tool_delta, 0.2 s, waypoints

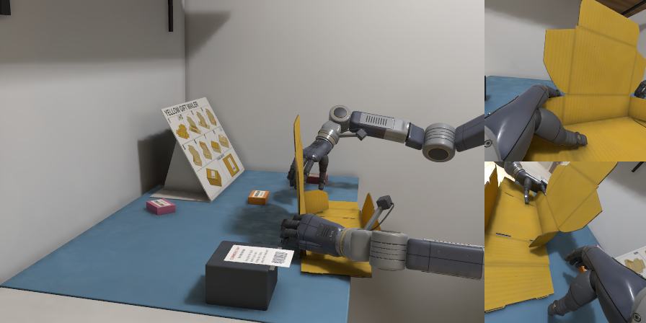R 204 381 1450, -14 98 -15, -68 -21 -70, 90, tips 15 -5 124, 21 100 125, 4 99 126, -13 100 122, -28 99 105. L 149 405 1101, -17 51 84, 88 45 -10, 64, tips 27 -2 126, 21 -74 125, 4 -87 125, -12 -85 122, -27 -87 109. Base. Camera 1253, 0 21 98, 100 -1 0

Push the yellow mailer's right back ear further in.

R502516515500499500499t500501500m500500500r500500500l500501500 L493509516501497504510t466511494i500502500m500500500r500500500l500501500 B500500500
